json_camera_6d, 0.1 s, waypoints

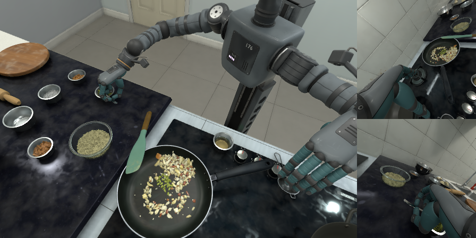R -262 -71 776, -15 85 51, -77 22 -60, 0, tips 17 36 106, 21 53 109, 6 45 63, -11 43 56, -22 42 51. L 260 87 420, -3 59 81, 82 -45 36, 96, tips 15 12 123, 21 -106 124, 4 -106 125, -13 -107 122, -28 -104 102. Camera 628, 3 -59 -80
{"right": {"position": [-0.262, -0.071, 0.776], "rotation": [0.623, 0.482, -0.616, -0.767, 0.224, -0.601], "gripper": 0.000, "thumb": [0.017, 0.036, 0.106], "index": [0.021, 0.053, 0.109], "middle": [0.006, 0.045, 0.063], "ring": [-0.011, 0.043, 0.056], "little": [-0.022, 0.042, 0.051]}, "left": {"position": [0.260, 0.087, 0.420], "rotation": [-0.574, -0.669, 0.472, 0.818, -0.449, 0.359], "gripper": 0.096, "thumb": [0.015, 0.012, 0.123], "index": [0.021, -0.106, 0.124], "middle": [0.004, -0.106, 0.125], "ring": [-0.013, -0.107, 0.122], "little": [-0.028, -0.104, 0.102]}}

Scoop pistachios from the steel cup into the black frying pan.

{"right": {"position": [-0.260, -0.067, 0.776], "rotation": [0.629, 0.551, -0.548, -0.751, 0.252, -0.610], "gripper": 0.000, "thumb": [0.018, 0.041, 0.105], "index": [0.021, 0.046, 0.104], "middle": [0.006, 0.044, 0.063], "ring": [-0.010, 0.043, 0.056], "little": [-0.022, 0.042, 0.051]}, "left": {"position": [0.260, 0.087, 0.420], "rotation": [-0.574, -0.669, 0.472, 0.818, -0.448, 0.360], "gripper": 0.096, "thumb": [0.015, 0.012, 0.123], "index": [0.021, -0.106, 0.124], "middle": [0.004, -0.106, 0.125], "ring": [-0.013, -0.107, 0.122], "little": [-0.028, -0.104, 0.102]}}
